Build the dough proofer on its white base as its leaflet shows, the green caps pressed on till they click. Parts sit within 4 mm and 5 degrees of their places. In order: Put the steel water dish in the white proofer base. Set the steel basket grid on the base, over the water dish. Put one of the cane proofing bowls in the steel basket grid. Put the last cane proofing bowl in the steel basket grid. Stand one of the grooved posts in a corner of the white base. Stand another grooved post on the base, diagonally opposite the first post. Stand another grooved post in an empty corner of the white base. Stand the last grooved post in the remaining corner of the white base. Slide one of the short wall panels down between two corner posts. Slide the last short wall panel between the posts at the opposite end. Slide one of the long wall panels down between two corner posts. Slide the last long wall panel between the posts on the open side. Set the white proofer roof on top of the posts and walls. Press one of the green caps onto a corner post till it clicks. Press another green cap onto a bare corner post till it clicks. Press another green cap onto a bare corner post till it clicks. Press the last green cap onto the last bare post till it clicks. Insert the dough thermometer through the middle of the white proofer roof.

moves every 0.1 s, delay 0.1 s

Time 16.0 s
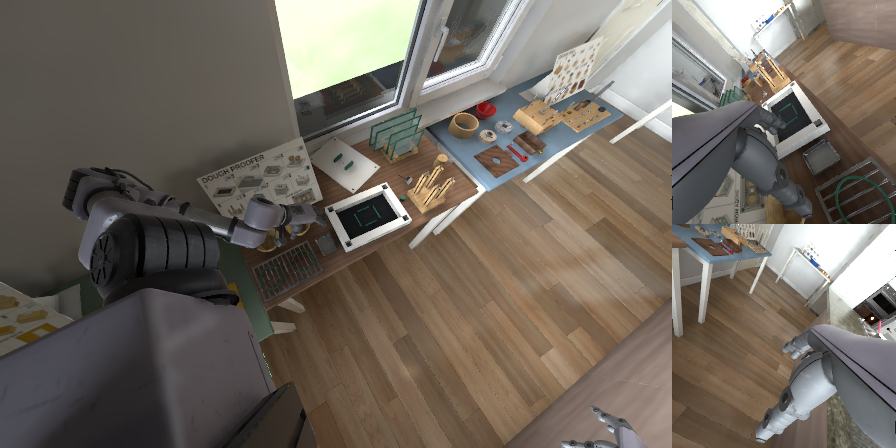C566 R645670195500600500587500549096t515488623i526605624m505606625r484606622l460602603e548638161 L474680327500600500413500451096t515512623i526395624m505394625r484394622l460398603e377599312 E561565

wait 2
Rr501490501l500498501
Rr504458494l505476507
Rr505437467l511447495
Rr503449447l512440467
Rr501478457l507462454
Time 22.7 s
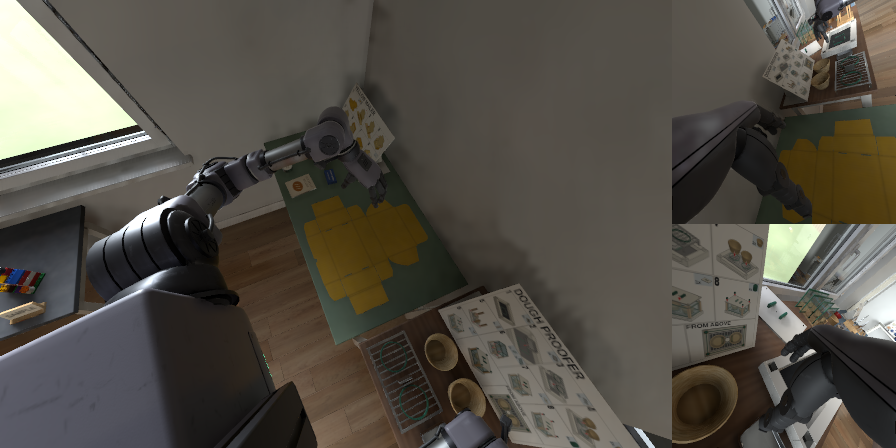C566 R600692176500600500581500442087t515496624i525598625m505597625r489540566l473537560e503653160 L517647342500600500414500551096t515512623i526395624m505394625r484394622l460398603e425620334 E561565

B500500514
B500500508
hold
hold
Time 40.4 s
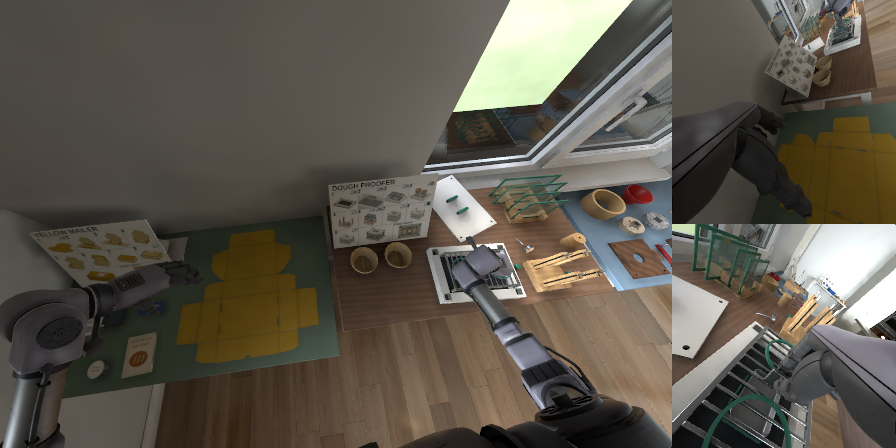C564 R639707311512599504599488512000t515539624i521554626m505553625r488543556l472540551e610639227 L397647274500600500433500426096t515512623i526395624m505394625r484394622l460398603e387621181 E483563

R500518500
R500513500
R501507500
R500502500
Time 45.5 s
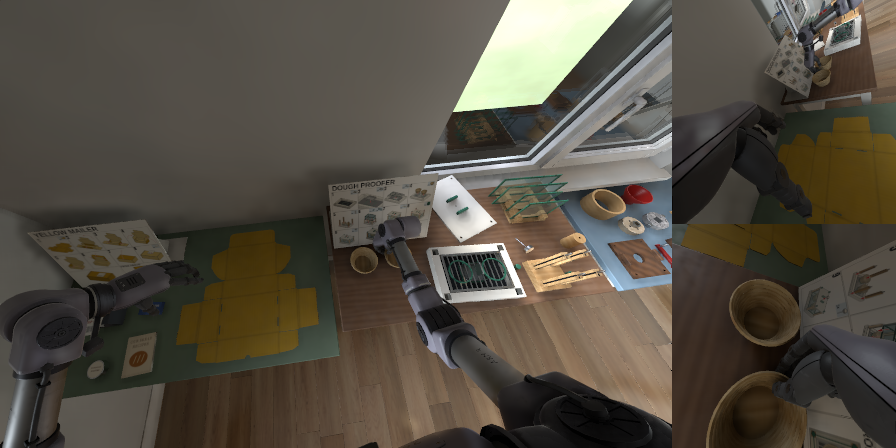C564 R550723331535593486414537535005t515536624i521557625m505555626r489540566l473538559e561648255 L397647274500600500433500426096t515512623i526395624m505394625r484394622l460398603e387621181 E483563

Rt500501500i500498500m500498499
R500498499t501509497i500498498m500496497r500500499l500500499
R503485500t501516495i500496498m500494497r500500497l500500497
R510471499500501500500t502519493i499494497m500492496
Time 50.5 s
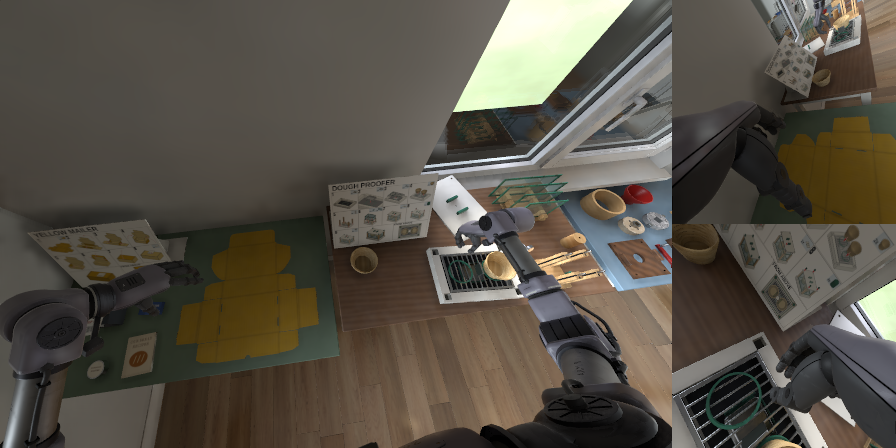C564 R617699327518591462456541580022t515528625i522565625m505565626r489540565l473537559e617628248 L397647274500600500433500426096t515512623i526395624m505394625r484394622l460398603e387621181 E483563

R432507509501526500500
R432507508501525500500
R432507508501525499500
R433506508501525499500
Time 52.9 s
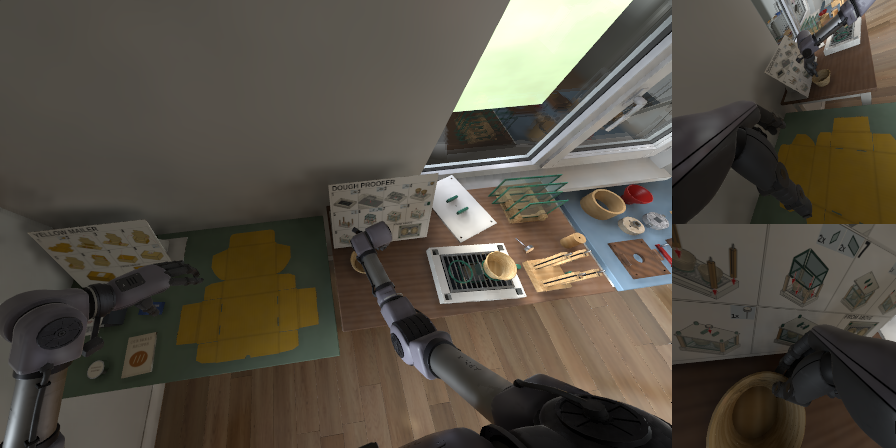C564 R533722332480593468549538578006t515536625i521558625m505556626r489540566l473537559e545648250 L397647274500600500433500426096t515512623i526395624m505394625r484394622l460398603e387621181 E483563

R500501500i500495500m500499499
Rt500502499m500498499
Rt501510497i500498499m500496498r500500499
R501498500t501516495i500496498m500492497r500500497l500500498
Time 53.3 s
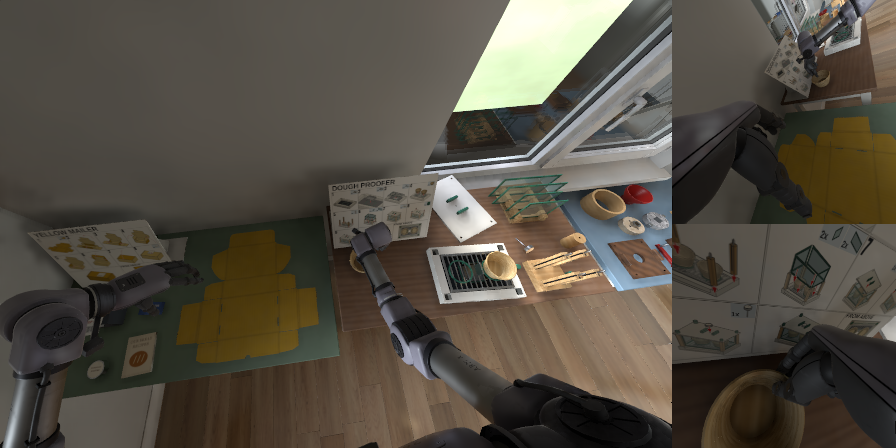C564 R533723332480593468549538578003t515536625i521554626m505553626r489540566l473537559e545648250 L397647274500600500433500426096t515512623i526395624m505394625r484394622l460398603e387621181 E483563

R504485499t502520493i499493496m500491495
R512472499500499500500i499492496r500500497l500500497
R532473497500496500500i499491496m500491495r500500497
R554481494500494500500r500500497l500500498
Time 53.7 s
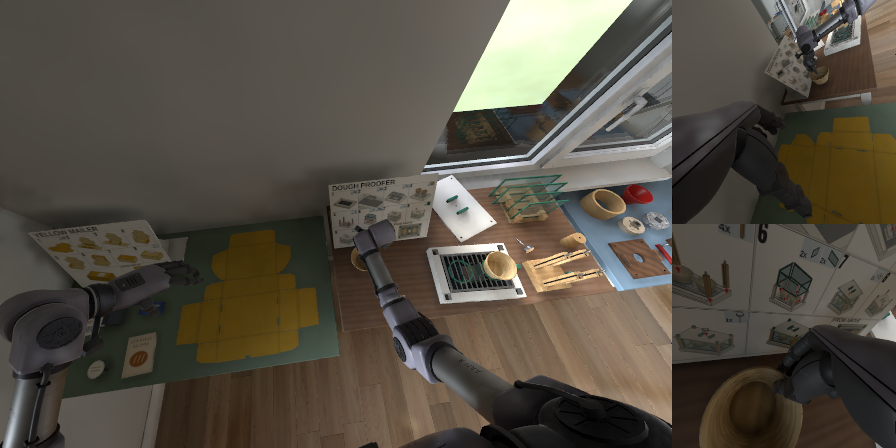C564 R537716332480593468549537579000t515538624i521555625m505552625r489540563l473537556e546649248 L397647274500600500432500426096t515512623i526395624m505394625r484394622l460398603e387621181 E483563

R566487492500493500500r500500497l500500498
R567487493500492500500
R566487493499492500500r500501497l500501498
R566487493499493500500
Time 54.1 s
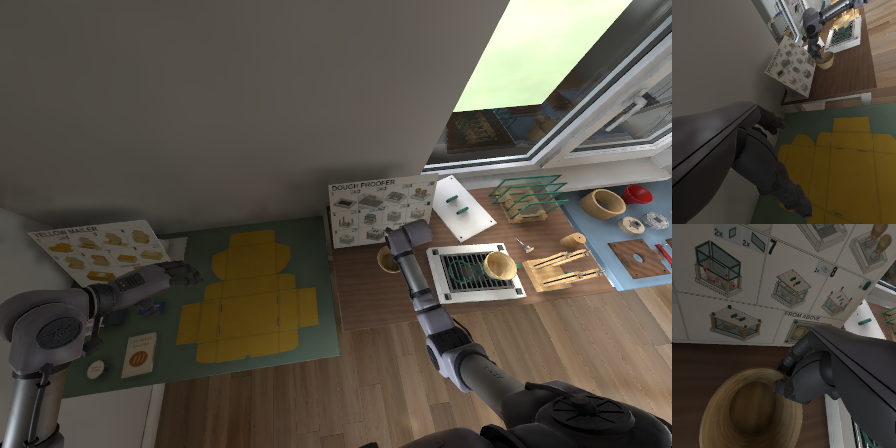C564 R563710329484593467540537584000t515538624i521554625m505552625r489540559l473537554e566652243 L397647274500600500433500426096t515512623i526395624m505394625r484394622l460398603e387621181 E483563

R568487492500493500500
R567486492500492501500r500501499l500501498
R565487492500492501500
R565487493500493500500
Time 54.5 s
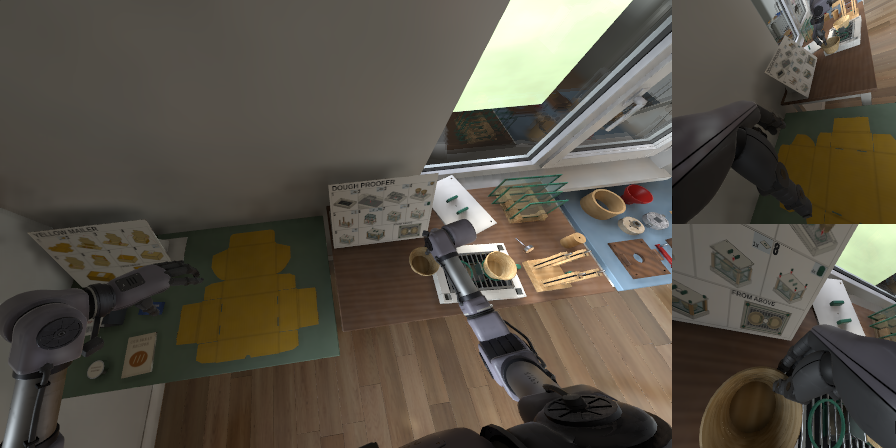C564 R591705325488593465530537588000t515538624i521554625m505552625r488541557l473539552e594646240 L397647274500600500433500426096t515512623i526395624m505394625r484394622l460398603e387621181 E483563

R566487493500493500500r500501499l500501499
R563489493500494500500
R551500494500495500500
R536511496500496500500
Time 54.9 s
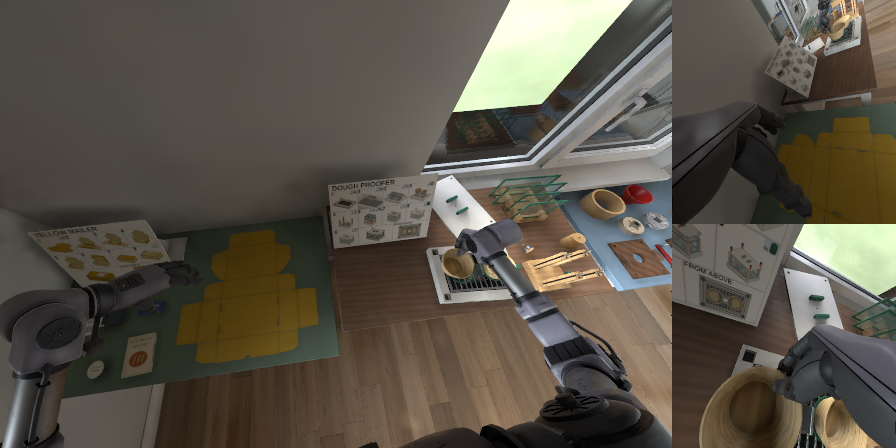C564 R617700323492593464522537590000t515538624i521554625m505552625r488542556l472540551e619630238 L397647274500600500433500426096t515512623i526395624m505394625r484394622l460398603e387621181 E483563

R517516498
R506513500
R500507500
hold
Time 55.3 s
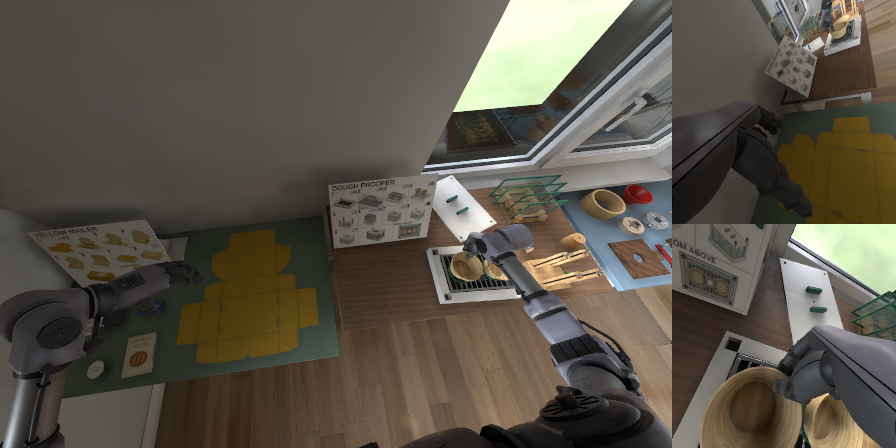C564 R624706322492593463519537591000t515538624i521554625m505552625r488542556l472540551e621627239 L397647274500600500433500426096t515512623i526395624m505394625r484394622l460398603e387621181 E483563

hold
hold
hold
R506507499497500502500
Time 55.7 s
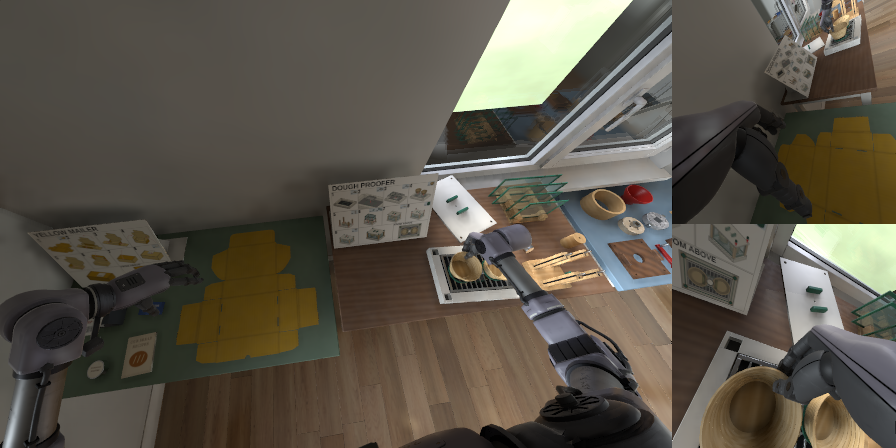C564 R624706322492593464520537591000t515538624i521554625m505552625r488542556l472540551e621628239 L397647274500600500433500426096t515512623i526395624m505394625r484394622l460398603e387621181 E483563

R510513498495500503500
R507513498496500503500
R502510499
hold
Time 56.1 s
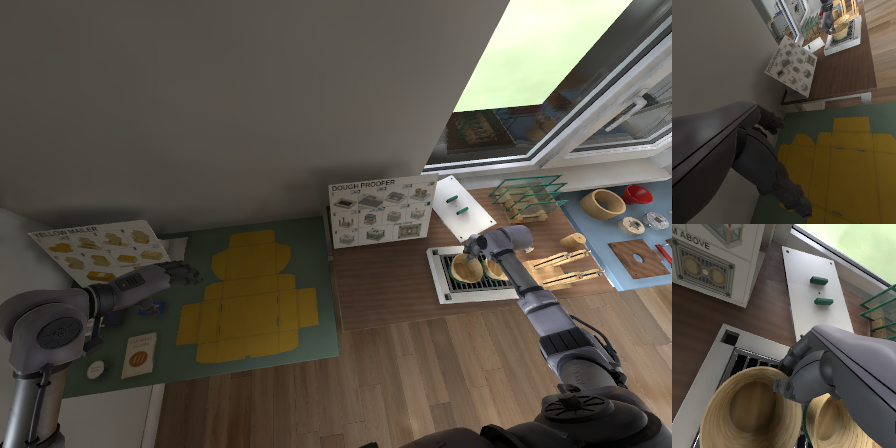C564 R627710321489591459518542589000t515538624i521554625m505552625r488542556l472540551e618629242 L397647274500600500433500426096t515512623i526395624m505394625r484394622l460398603e387621181 E483563

R500502500
hold
hold
Rt501513496i499494498m500493497
R500499500t500505499i500498499m500498499
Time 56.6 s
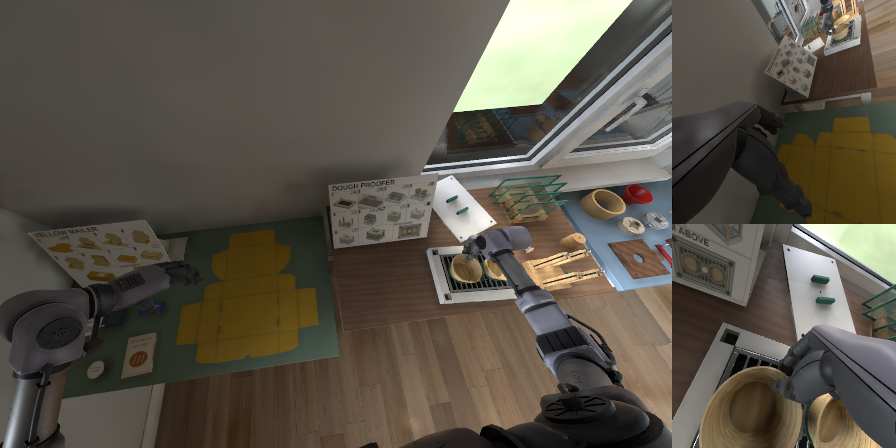C563 R627711321489591459518542589000t515538624i521554625m505552625r488542556l472540551e617630242 L397647274500600500433500426096t515512623i526395624m505394625r484394622l460398603e387621181 E483563

Rt500499500i500501500m500501500
hold
Ri500501500m500501500
R500497501t500499500
R501485504t500497500i500503500m500503500
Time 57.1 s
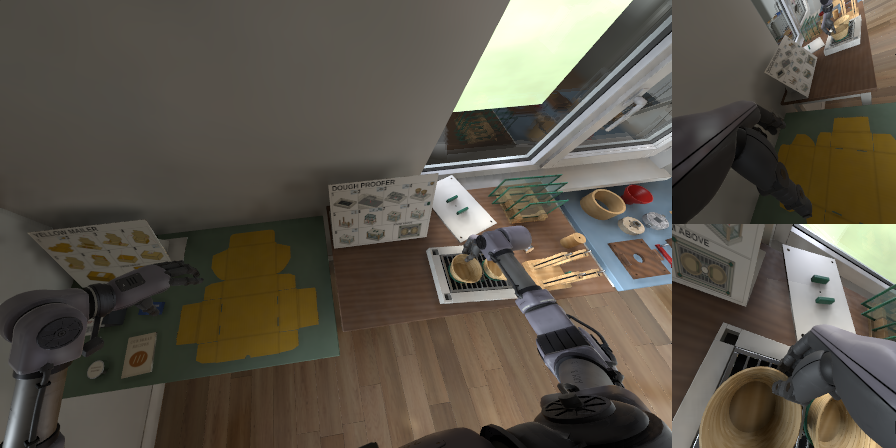C564 R627711321489591459518542589004t515536625i521556625m505554626r488542556l472540551e617630242 L397647274500600500433500426096t515512623i526395624m505394625r484394622l460398603e387621181 E483563

R503470509t500493500i501506500m500508500r500499503l500499502
R504454514t500491499i501510500m500511499r500498506l501498505
R504445518501498500500t500490500i501511501m500512500r500497506l501498506
R507447523506493499500t500490500i501512500m500512500r500499506l500499505
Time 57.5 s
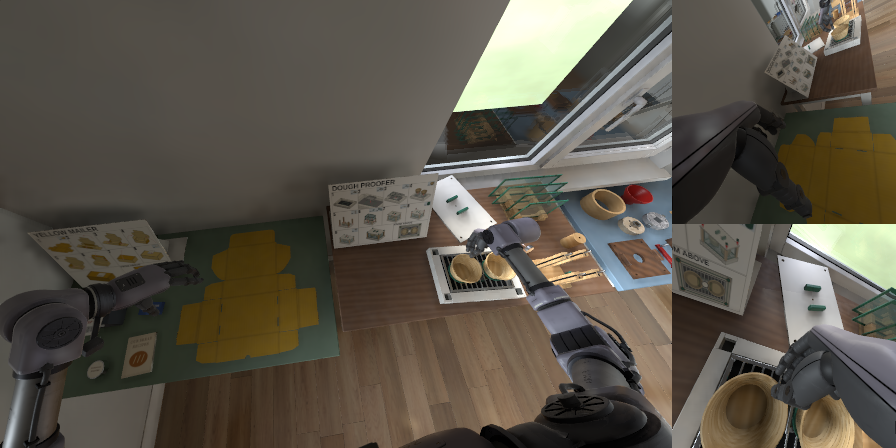C564 R627700324489591459518542589016t515530625i522562625m505561625r488541559l473539553e623624243 L397647274500600500433500426096t515512623i526395624m505394625r484394622l460398603e387621181 E483563

R510461524511488498500t500491500i501509500m500510500r500500504l500500504
R508481519512487498500r500500503
R506495513509490499500t500497500i500502500m500503500r500500502
R503502506505495500500
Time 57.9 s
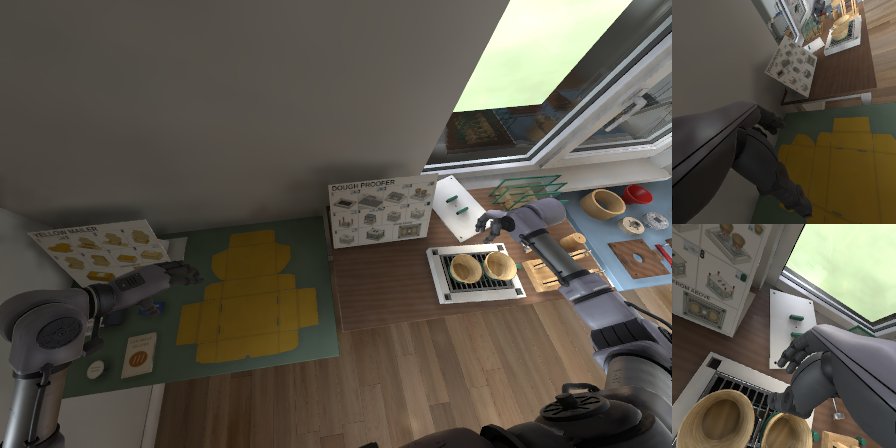C563 R631683334497595470506530595040t515520624i523575625m505574625r489540565l473538559e631612245 L397647274500600500433500426096t515512623i526395624m505394625r484394622l460398603e387621181 E483563

hold
hold
hold
B499499500
B495494497
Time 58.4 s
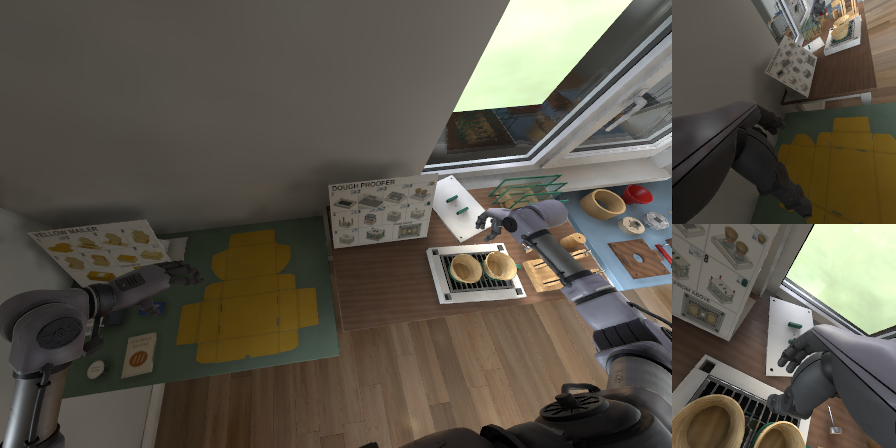C564 R632684336498597474502526597042t515518625i523575625m505575625r489540566l473538559e631612245 L397647274500600500433500426096t515512623i526395624m505394625r484394622l460398603e387621181 E483563

B488484493
B479472488
B471462484
B465455480
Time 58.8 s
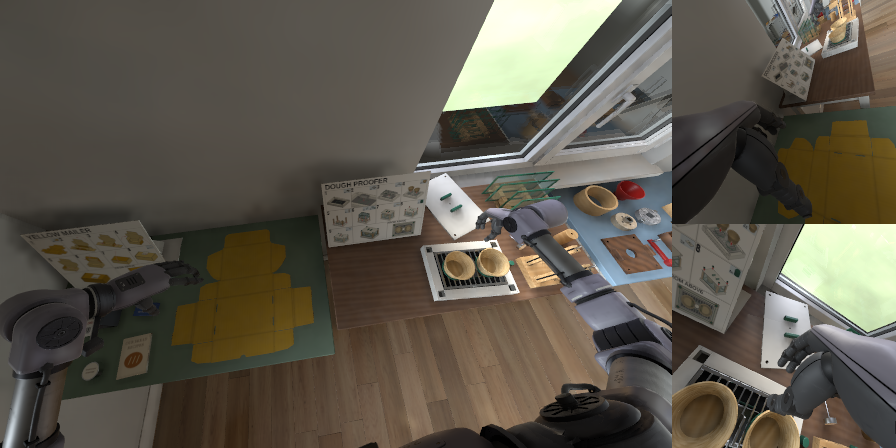C563 R631684336498597474502526597042t515518625i523575625m505575625r489540566l473538559e632612245 L397647274500600500432500426096t515512623i526395624m505394625r484394622l460398603e387621181 E483563

B462452479
B461451479
B463452479
B467458481
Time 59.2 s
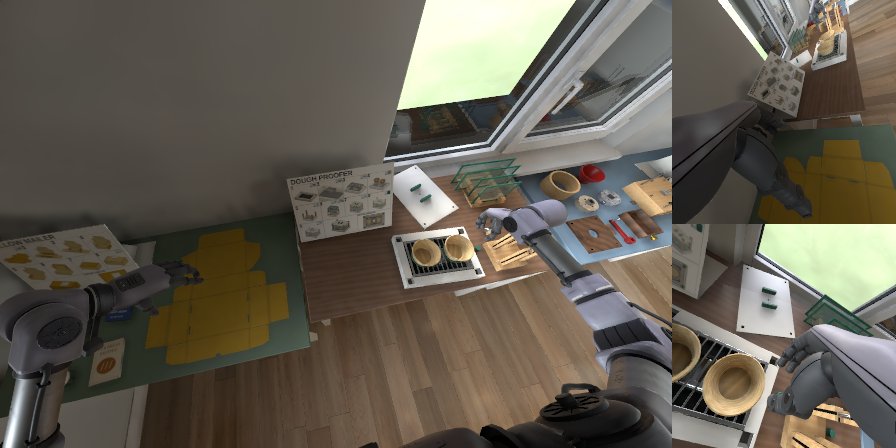C563 R632684336498597474502526597042t515518625i523575625m505575625r489540566l473538559e632612245 L397647274500600500432500426096t515512623i526395624m505394625r484394622l460398603e387621181 E483563

B474467485
B482478490
B492489496
hold
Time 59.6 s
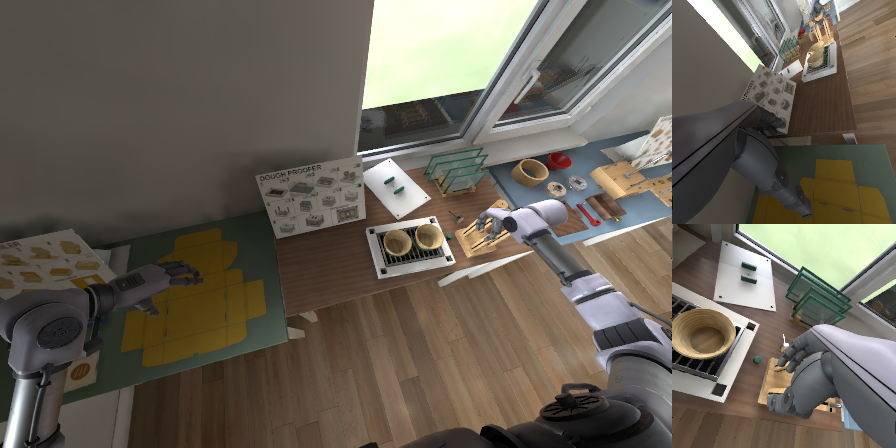C564 R632684335498597474502526597042t515518625i523575625m505575625r489540566l473538559e631612245 L397648274500600500433500426096t515512623i526395624m505394625r484394622l460398603e387621181 E483563

hold
hold
hold
hold
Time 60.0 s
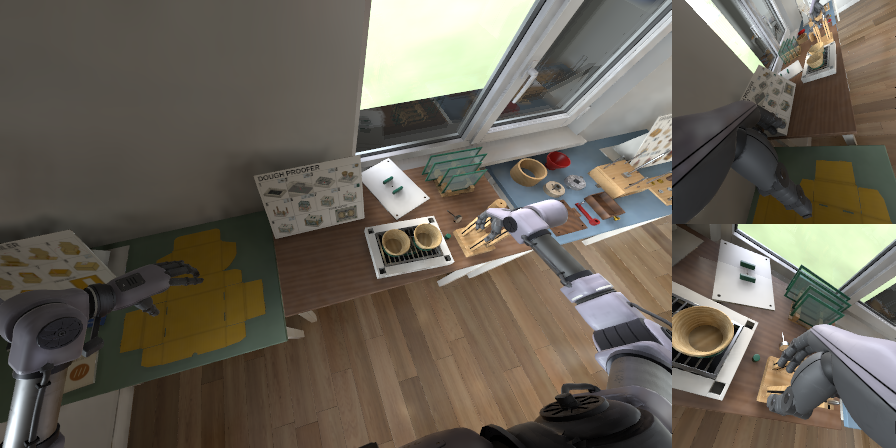C564 R632684336498597474502526597042t515518625i523575625m505575625r489540566l473538559e631612245 L397647274500600500433500426096t515512623i526395624m505394625r484394622l460398603e387621181 E483563

R502492507502497500500
R505484515506494500500
R512480528512488500500
R516486535516483501500
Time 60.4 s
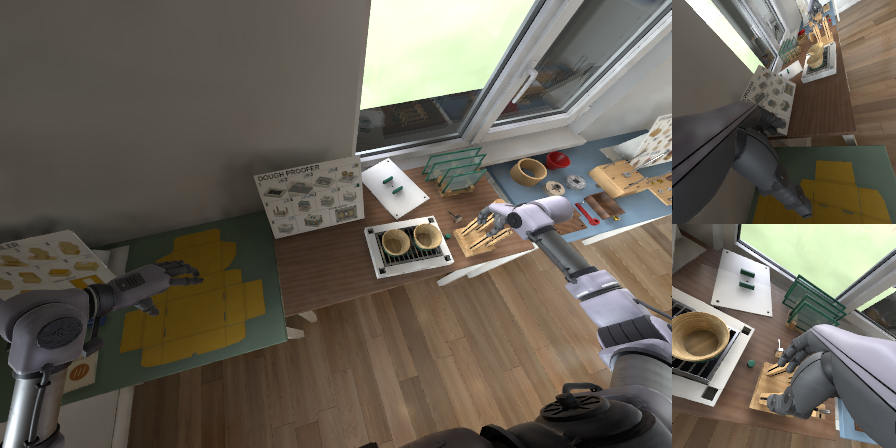C563 R633680340500598479496521598042t515518625i523575625m505575625r489540566l473538559e632610246 L397647274500600500433500426096t515512623i526395624m505394625r484394622l460398603e387621181 E483563

R515499534516483501500
R511513525513488501500
R505523512507493501500
R502523504
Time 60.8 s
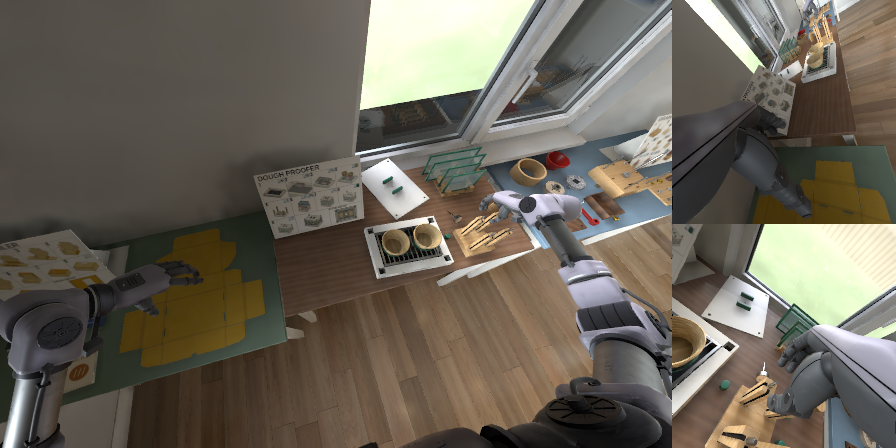C564 R639681353500600499476501597042t515518625i523575625m505575625r489540566l473538559e628613253 L397647274500600500433500426096t515512623i526395624m505394625r484394622l460398603e387621181 E483563

R500516501
hold
hold
hold
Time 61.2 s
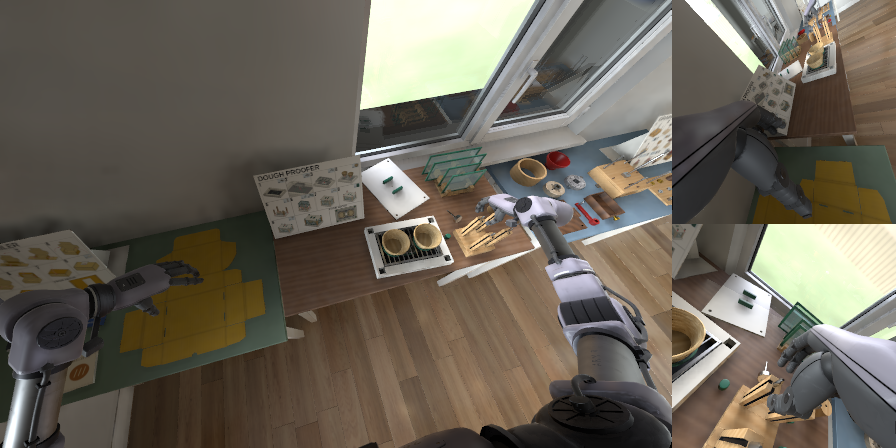C564 R639686353500600500474500597042t515518625i523575625m505575625r489540566l473538559e623617256 L397647274500600500432500426096t515512623i526395624m505394625r484394622l460398603e387621181 E483563

R499507500t500503500i500498500m500498500
R499515500t500506500i500495500m500495500
R499518500t500506500
R500516500t500505500i500495500m500495500
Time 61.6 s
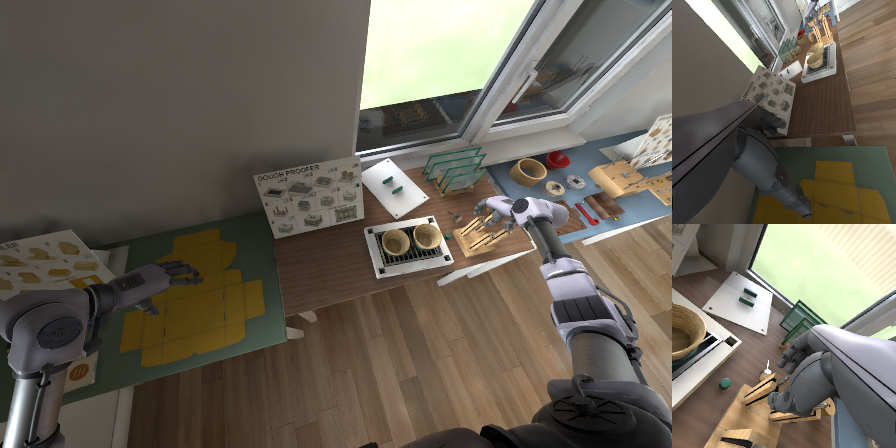C564 R638690353500600500474500597035t515522625i523572625m505572625r489540566l473538559e621619257 L397647274500600500433500426096t515512623i526395624m505394625r484394622l460398603e387621181 E483563

R501512500t500505500i500495500m500495500
R500507499t500504500i500495500m500495500
R500503500t500505500i500495500m500495500
R500501500t500505500i500495500m500495500
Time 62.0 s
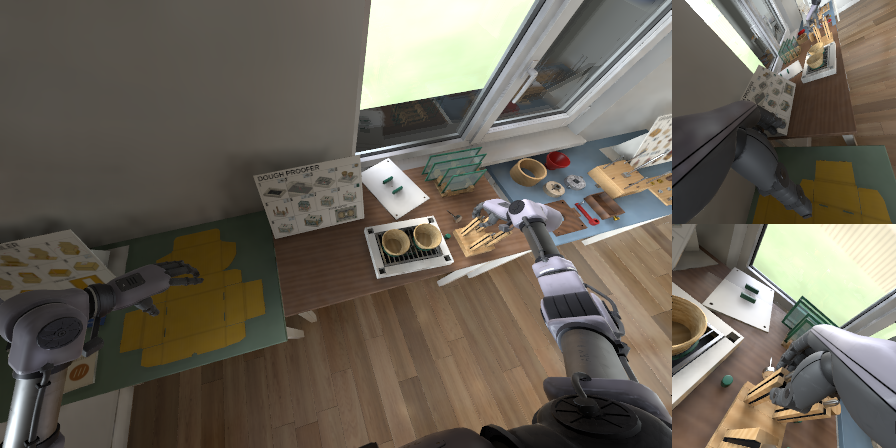C564 R639694353500600500474500597023t515528625i522566625m505566625r489540566l473538559e618621259 L397647274500600500432500426096t515512623i526395624m505394625r484394622l460398603e387621181 E483563

Rt500500499i500497500m500499500
Rt501517495i499492498m500493497r500500499l500500499
Rt504534486i499484494m500485493r500500497l500500497
Rt506545476i498478490m500479489
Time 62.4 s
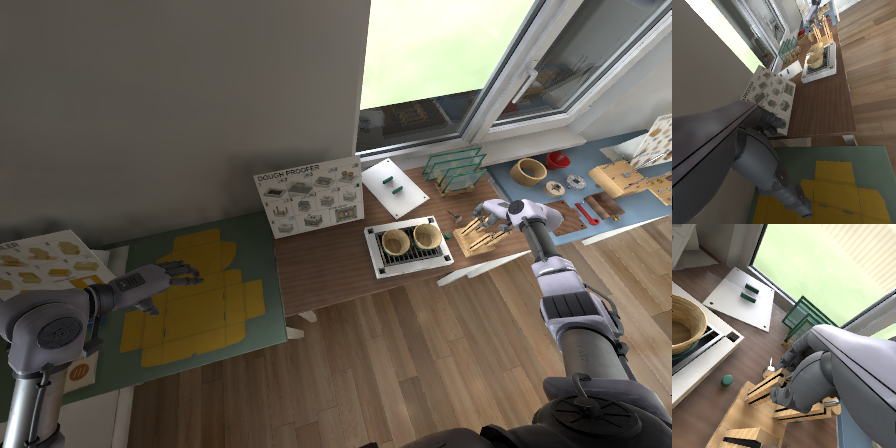C564 R639694353500600500474500597019t515529624i522564626m505564625r489540565l473538559e618621259 L397647274500600500433500426096t515512623i526395624m505394625r484394622l460398603e387621181 E483563

R500498500t506543477i498477490r500500497
R501486500t505537482i498479492m500481491r500500497l500500498
R501473499500501500500t505531487i499482494m500484493l500500498
R498467496500508500500r500500497l500500498
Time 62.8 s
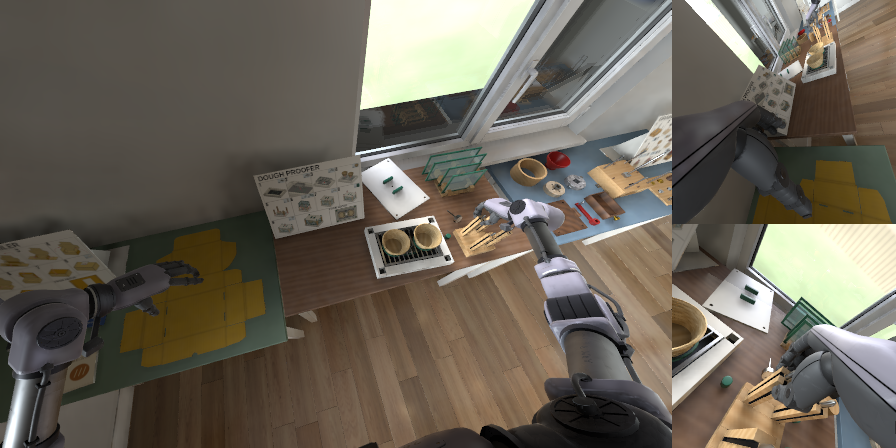C564 R639691353500600500475500597017t514531624i522564625m505563625r489540561l473538555e619620258 L397647274500600500433500426096t515512623i526395624m505394625r484394622l460398603e387621181 E483563

R493470491500514500500t506534485i498481493m500483492l500501498
R488481488500518500500t506538482i498478492m500481491r500501497l500501498
R488491489500519501500t506541478i498476490m500479489l500501498
R488498489500519501500t507543477i498475489m500478489r500501498l500501498
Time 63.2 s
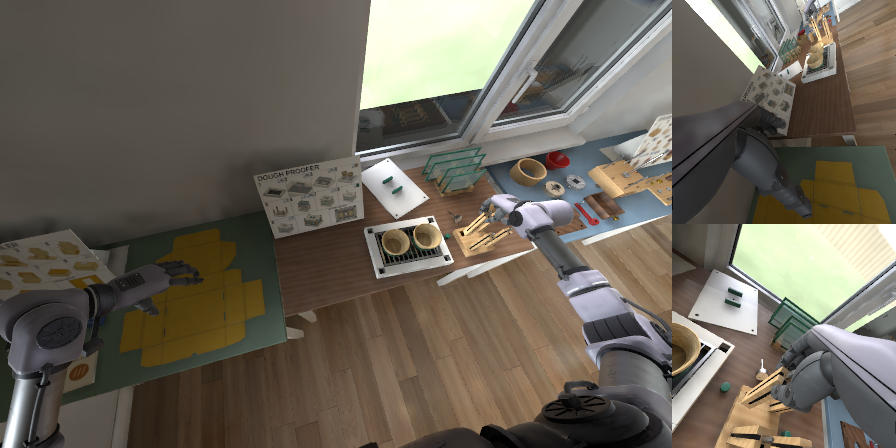C564 R636681350501600500494500600017t515531624i522564626m505563625r488541558l473539553e629614248 L397647274500600500433500426096t515512623i526395624m505394625r484394622l460398603e387621181 E483563

R489498488500520501500r500501498
R486498484500527500500l500501499
R482497480500534500500
R479496477500538500500
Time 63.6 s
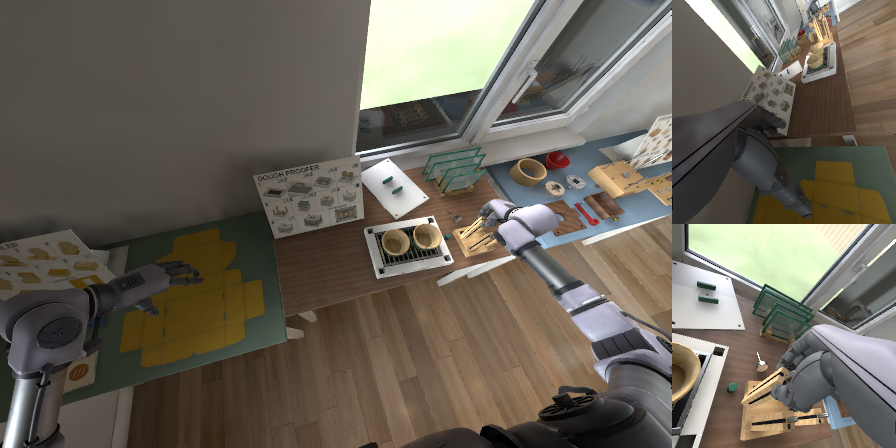C564 R630680344500600500528500596017t515531624i522563625m505563625r488542556l472540551e631614241 L397647274500600500433500426096t515512623i526395624m505394625r484394622l460398603e387621181 E483563

R480495477500538500500
R480495477500539500500
R479496477500538500500
R479497477499538500500
